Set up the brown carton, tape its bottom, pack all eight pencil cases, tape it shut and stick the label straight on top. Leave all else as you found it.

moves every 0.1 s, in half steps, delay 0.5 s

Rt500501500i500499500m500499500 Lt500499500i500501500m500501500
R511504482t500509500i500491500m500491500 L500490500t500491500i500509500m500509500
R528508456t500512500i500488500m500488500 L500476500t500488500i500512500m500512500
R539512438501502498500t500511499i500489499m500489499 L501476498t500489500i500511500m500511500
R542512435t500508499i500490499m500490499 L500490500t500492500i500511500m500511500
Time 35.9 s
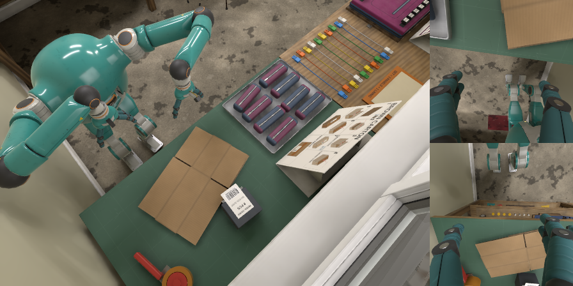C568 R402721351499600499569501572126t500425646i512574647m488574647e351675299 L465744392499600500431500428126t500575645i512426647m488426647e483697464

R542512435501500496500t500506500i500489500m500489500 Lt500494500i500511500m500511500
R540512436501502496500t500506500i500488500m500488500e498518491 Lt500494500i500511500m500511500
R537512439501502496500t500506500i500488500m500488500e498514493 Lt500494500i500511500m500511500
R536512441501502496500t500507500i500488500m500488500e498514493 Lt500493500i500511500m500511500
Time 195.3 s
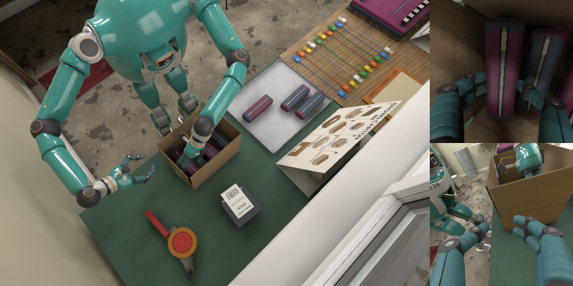C568 R429735324558550564565519426040t500471645i512528647m488528646e348702345 L466754328467589469563545564046t500532645i512468646m488469646e518700414

hold
L505466505i500498500m500499500
L515428514502500499500e522454504
L536404534517496484500t500501500i500499500
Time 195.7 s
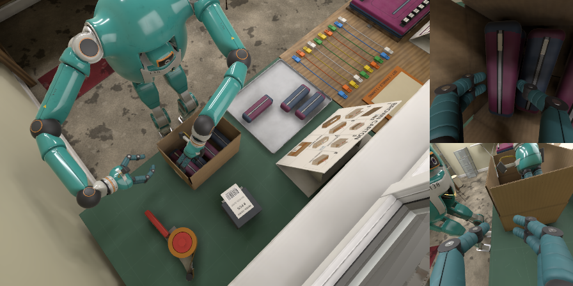C568 R429735324558550564565519426040t500471645i512528647m488528646e348702345 L466754328467589469563545564052t500535645i512466646m488466646e518700414

L557398552532488473500
L560394555531464485500t500501500
L557398557525440500500t500501500
L564414564516432508500e556446546
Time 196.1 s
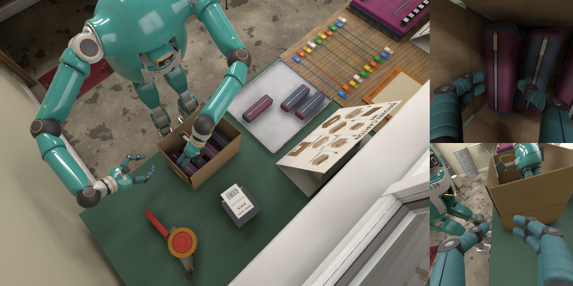C568 R429735324558550564565519426040t500471645i512528647m488528646e348702345 L467751329467589469563545564054t500536645i512464646m488465646e519698414

L572432571509434506500
L589462588504440501500
L601486601501446498500
L610498608497452495500e582488621
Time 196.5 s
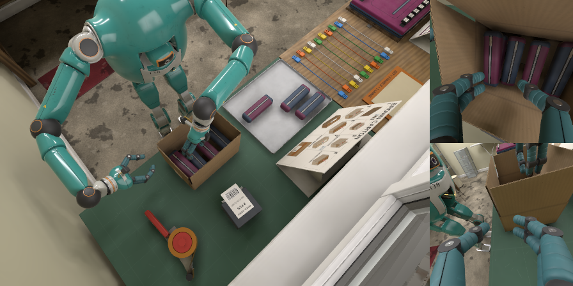C568 R429735324558550564565519426040t500471645i512528647m488528646e348702345 L477729338481596481558526577056t500537645i512463646m488464646e524681415

L612502608498454493500e568488626
L608506607500454494500e552486625
L604514600503454495500t500504500i500497500m500496500
L592534589507456498500
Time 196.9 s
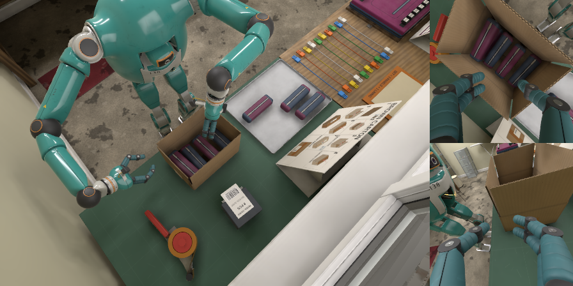C568 R429735324558550564565519426040t500471645i512528647m488528646e348702345 L493715354487597480514522597056t500537645i512463646m488464646e538673429

L581560575512460501500
L569582560519462507500
L561600549522464510500
L557610544524464511500
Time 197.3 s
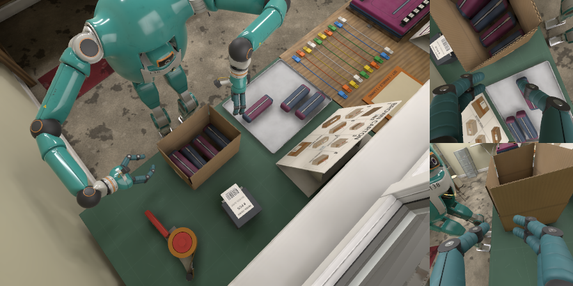C568 R429735324558550564565519426040t500471645i512528647m488528646e348702345 L517715377500597475480524595056t500537645i512463646m488464646e553670457

L551604542522466510500e503532505
L530564527513480506500e501516502
L510520509504494501500
hold
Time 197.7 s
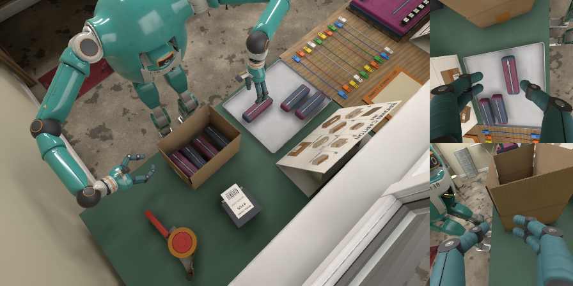C568 R429735324558550564565519426040t500471645i512528647m488528646e348702345 L535727395505599484451516585063t500541645i512461646m488461646e557672475

hold
hold
hold
L499532498500502500500
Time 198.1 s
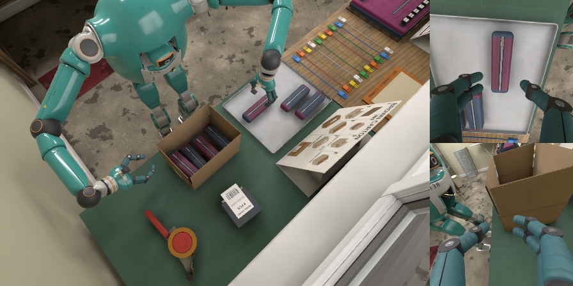C568 R429735324558550564565519426040t500471645i512528647m488528646e348702345 L545746403500600499433500574063t500541645i512461646m488460646e558679477

L497560495
L499566496
L501554498
L500550500
L500546500
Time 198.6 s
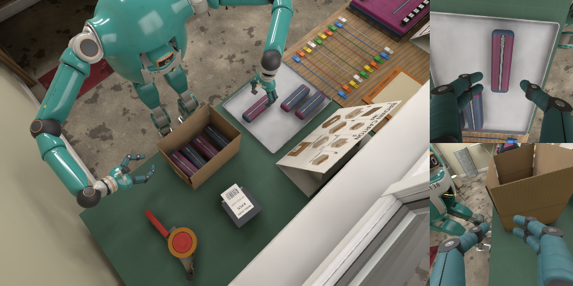C568 R429735324558550564565519426040t500471645i512528647m488528646e348702345 L546747403500600500432500573063t500541645i512461646m488460646e558679477

L500528500
hold
hold
Lt500496500i500504500m500504500
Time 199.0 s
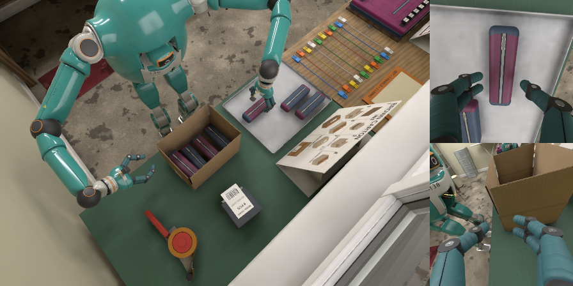C568 R429735324558550564565519426040t500471645i512528647m488528646e348702345 L545759403500600500433500574063t500541645i512461646m488460646e558685475

Lt500488500i500511500m500512500
Lt500492499i500506500m500506500
Lt500498500i500502500m500502500
Lt500494499i500504499m500504499
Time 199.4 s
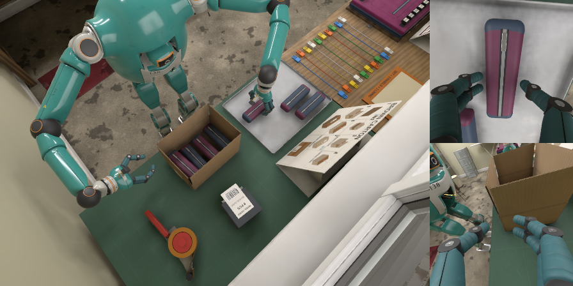C568 R429735324558550564565519426040t500471645i512528647m488528646e348702345 L545766403500600500433500574063t500541645i512461646m488460646e558688474

Lt500482495i500514497m500514497
Lt500471490i500522494m500523494
Lt500470489i500524494m500524494
hold
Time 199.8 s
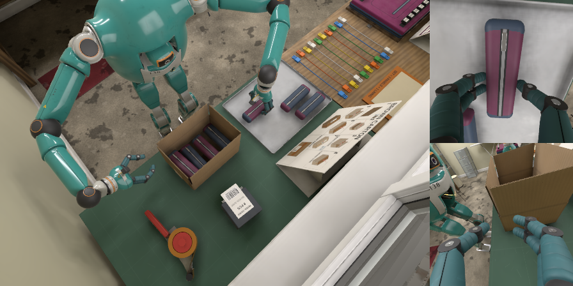C568 R429735324558550564565519426040t500471645i512528647m488528646e348702345 L545766403500600500433500574049t500534645i512467646m488467647e558688474

Lt500472490
Lt500473491i500522494m500522494
hold
Lt500474492i500521495m500521495
hold
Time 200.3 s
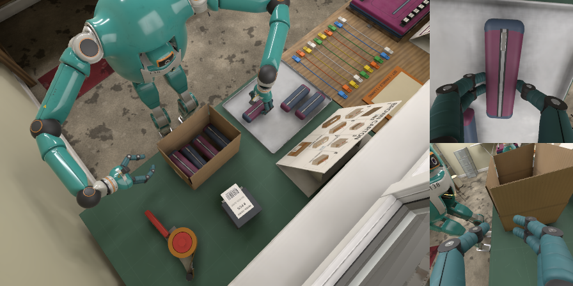C568 R429735324558550564565519426040t500471645i512528647m488528646e348702345 L545766403500600500433500574045t500532645i512469646m488469646e558688474

hold
L500452500
L497402497500502500500e500452506
L483374487493512496500e498440506
L467370477487520493500t500475493i500520495m500520495
L453366465482530491500
L444366454478536490500t500476493
L433384441477540492500
L421408430483544495500i500519495m500519495
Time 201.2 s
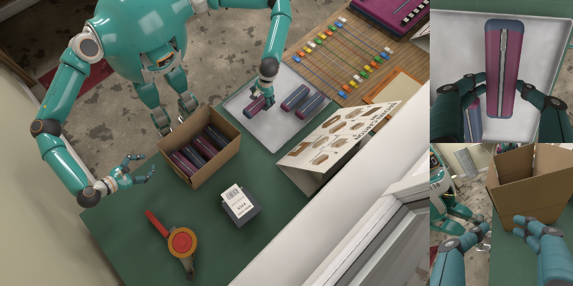C568 R429735324558550564565519426040t500471645i512528647m488528646e348702345 L545752402500600499434501575045t500531645i512469646m488469646e558683475

L409442414491546502500t500477493e479488408
L398470401497548505500e466496386
L390488392500550506500e451506371
L388496390502552507500e435506369
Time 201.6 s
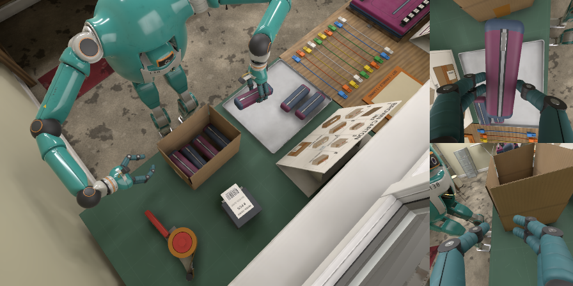C568 R429735324558550564565519426040t500471645i512528647m488528646e348702345 L534723393506598483454518587046t500532645i512469646m488469646e557672474

L391506395505552505500
L401512404508552502500
L433540431519554491500
L465566462529556477500
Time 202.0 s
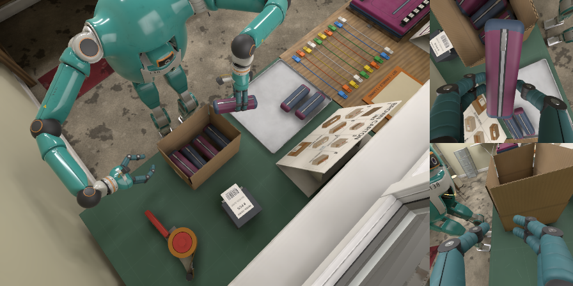C568 R429735324558550564565519426040t500471645i512528647m488528646e348702345 L513712373496597477487523596046t500532645i512469646m488469646e553670455

L489584487534558464500
L504594501538558458500
L521600516543546455500
L532600527542530457500
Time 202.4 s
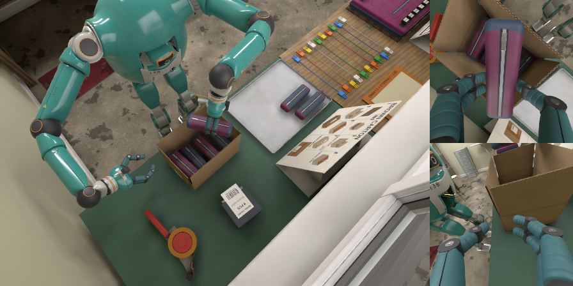C568 R429735324558550564565519426040t500471645i512528647m488528646e348702345 L491714352487598487525516595046t500532645i512469646m488469646e536671427

L529592524529516470500
L520580518514506485500e481540493
L518556517e508524502
L518532517t500483496i500514497m500514497e524512511
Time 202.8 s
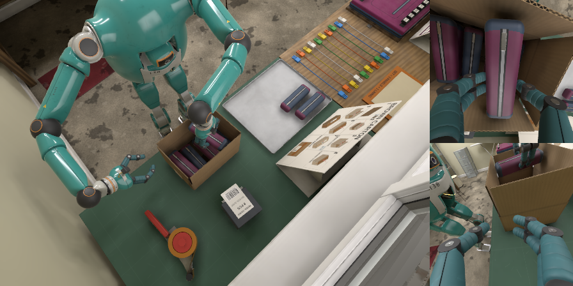C568 R429735324558550564565519426040t500471645i512528647m488528646e348702345 L490733350513598516562479576046t500532645i512469646m488469646e516676411

L511512511t500494499i500505499m500505499
Lt500501500i500499500m500499500
L498498499t500502500i500498500m500498500
L499496498t500503500i500497500m500497500
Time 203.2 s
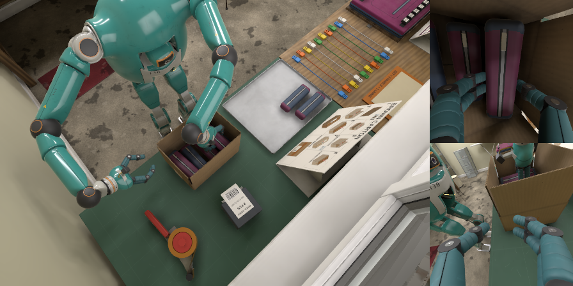C568 R429735324558550564565519426040t500471645i512528647m488528646e348702345 L496752356533589531563454563046t500532645i512469646m488469646e504686406

Li500497500m500497500
hold
Lt500502500i500499500
hold
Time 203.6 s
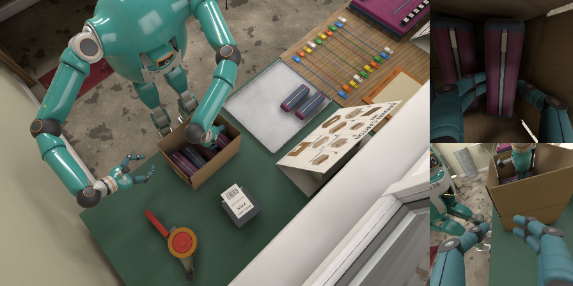C568 R429735324558550564565519426040t500471645i512528647m488528646e348702345 L498754358533589531563455563049t500534645i512467646m488467646e508687407

L498494499
L493464494
L483428485495498503500e493450496
L464404466480494520500e509430506
L450398454463488538500i500499500e535434517
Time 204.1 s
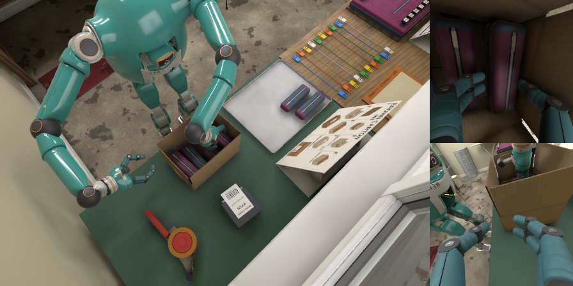C568 R429735324558550564565519426040t500471645i512528647m488528646e348702345 L497754357533589531563455563054t500535645i512464646m488464646e507687407

L458404462457470545500t500501500
L478414480458450543500
L496424493462440542500
L514432504466440536500
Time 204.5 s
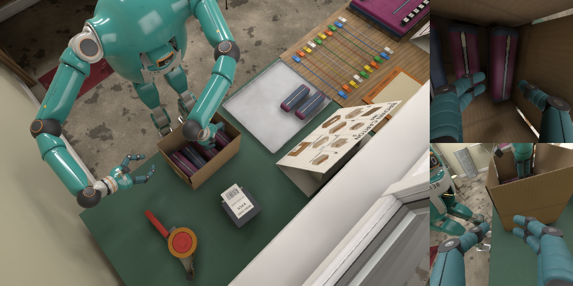C568 R429735324558550564565519426040t500471645i512528647m488528646e348702345 L494743355531591528564458565055t500537645i512464646m488464646e507682406

L556452521475444522500
L600474537485448510500
L630492549492452500500
L645498555495454495500
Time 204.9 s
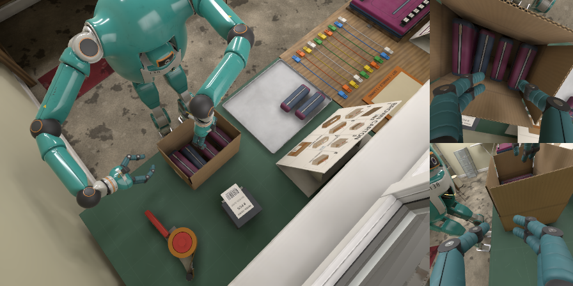C568 R429735324558550564565519426040t500471645i512528647m488528646e348702345 L486723347498600501549501587056t500537645i512464646m488464646e518671413

L651500556498454493500
L648502558498456493500t500502500i500498500m500498500e547494589
L644508557500458494500e536494582
L638514557501462496500e527498569
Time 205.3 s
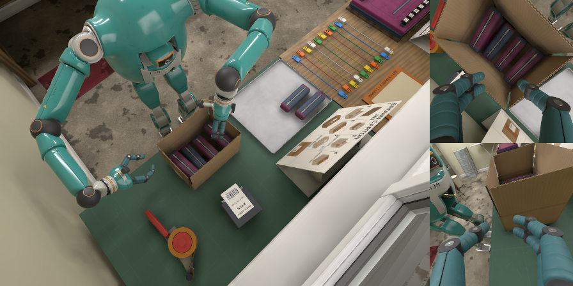C568 R429735324558550564565519426040t500471645i512528647m488528646e348702345 L498715351487597481513520597056t500537645i512464646m488464646e537670429

L629528561504468499500e522506564
L620542563508472500500
L611552565512478503500
L607554565513480506500
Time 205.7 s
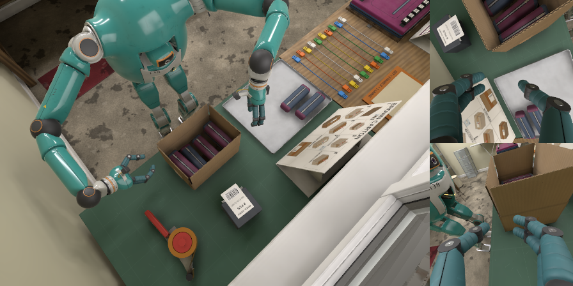C568 R429735324558550564565519426040t500471645i512528647m488528646e348702345 L530715363499597475480524595057t500538645i512463646m488464646e550670449

L607558565513482506500
L607560565513482506500e504518516
L606558567513482506500e503520503
L603556564514482504500e500524492
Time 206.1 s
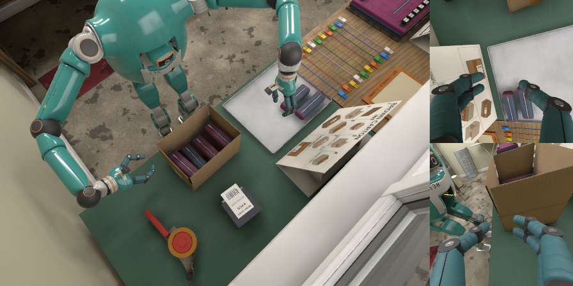C568 R429735324558550564565519426040t500471645i512528647m488528646e348703345 L558721376506598479457521588059t500539645i512462646m488462646e555671463

L596556560512482503500e500528477
L589550555510484503500e497528464
L566536540508488502500
L530516518
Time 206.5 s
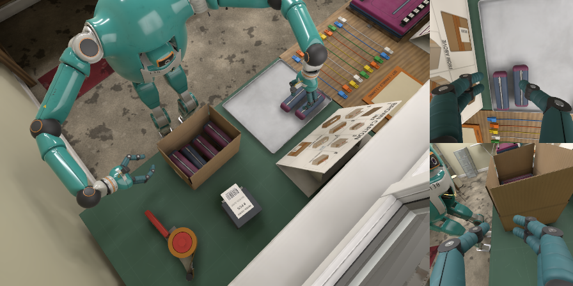C568 R429735324558550564565519426040t500471645i512528647m488528646e348702345 L582733391503599489444511582059t500539645i512462646m488462646e557675469

hold
hold
hold
L503532495
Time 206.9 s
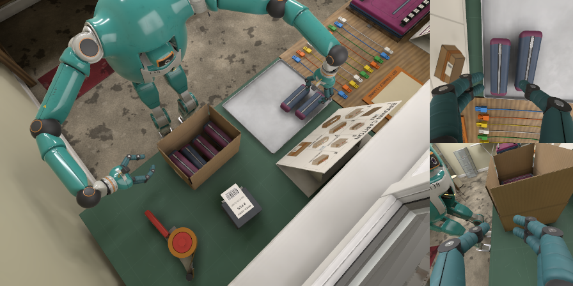C568 R429735324558550564565519426040t500471645i512528647m488528646e348702345 L603745405500600498433501574059t500539645i512462646m488462646e557681464

L506560491500502500500
L504566493
L503554497
L501550498
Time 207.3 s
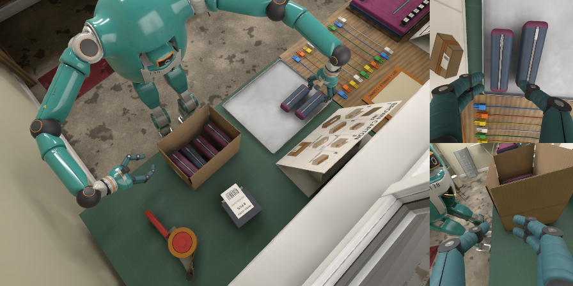C568 R429735324558550564565519426040t500471645i512528647m488528646e348702345 L607747407500600500432500573059t500539645i512462646m488462646e556683462

L501546498
L501528498
hold
hold
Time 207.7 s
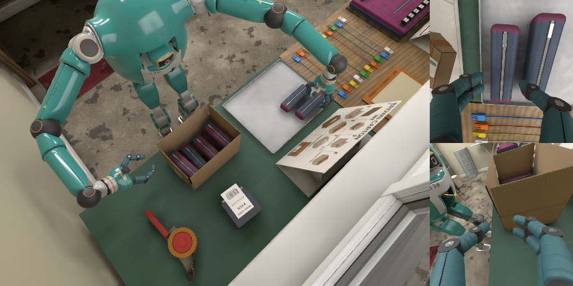C568 R429735324558550564565519426040t500471645i512528647m488528646e348702345 L608758406500600500432500573059t500539645i512462646m488462646e555688458

Lt500496500i500504500m500504500
L499500502t500490500i500510500m500505500
Lt500495500i500505500
Lt500495500i500505500m500505500
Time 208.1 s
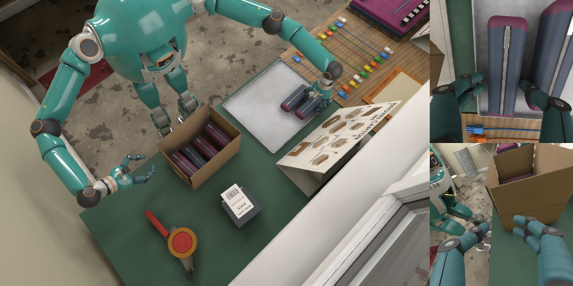C568 R429735324558550564565519426040t500471645i512528647m488528646e348702345 L608766406500600500432500573059t500539645i512462646m488462646e554694456

Lt500501500i500499500m500505500
Lt500494499i500504500
Lt500481495i500514497m500512497
Lt500470489i500522494m500520494
Lt500469489i500523494m500523494
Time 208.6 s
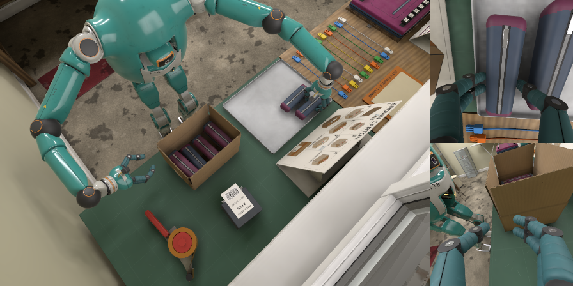C568 R429735324558550564565519426040t500471645i512528647m488528646e348702345 L608766406500600500432500573049t500533645i512467646m488466646e554693456

Lt500471490
L498500499t500473491m500522494
L498500501t500474492i500522495m500521495
Lt500475492i500521495m500520495
hold
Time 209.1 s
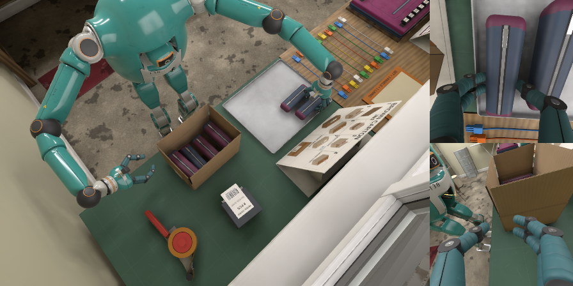C568 R429735324558550564565519426040t500471645i512528647m488528646e348702345 L608766406500600500432500573046t500531645i512468646m488468646e554693456

Li500520495
Lt500476492m500519495
Lt500476493
L500490500
L500450500
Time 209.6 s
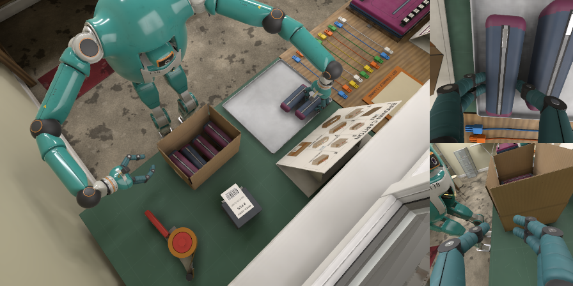C568 R429735324558550564565519426040t500471645i512528647m488528646e348702345 L607766406500600500432500573045t500531645i512468646m488468646e554693457

L495408497
L470398482496504499500e512438534
L439408463493510496500
L409418445491516496500
L387424433489520495500
L379424427487522494500
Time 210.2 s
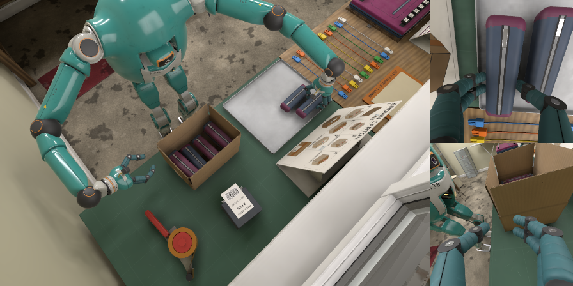C568 R429735324558550564565519426040t500471645i512528647m488528646e348702345 L607759406500600500432500573046t500531645i512468646m488468646e555691458

L377424424485522494500e496466493
L377424424485522496500e492464477
L377426426486522496500
L374434427488524497500
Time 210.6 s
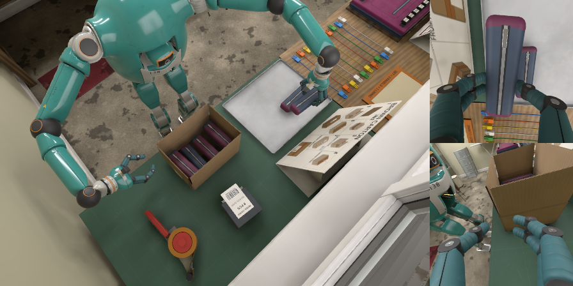C568 R429735324558550564565519426040t500471645i512528647m488528646e348702345 L596741398503600495437506578046t500531645i512469646m488468646e557679467

L370450428490526499500
L365466433493532502500
L359480438499538504500e469492428
L355492439500542506500e460496415
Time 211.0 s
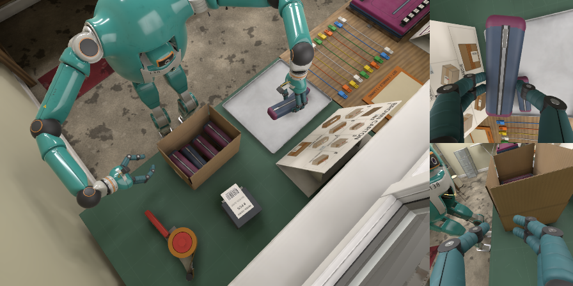C568 R429735324558550564565519426040t500471645i512528647m488528646e348702345 L566722380507598482453519587046t500531645i512469646m488468646e556672466

L352498440502542507500e453500413
L350500442502542507500e442502408
L352500442502544507500e431502409
L362510445500546506500
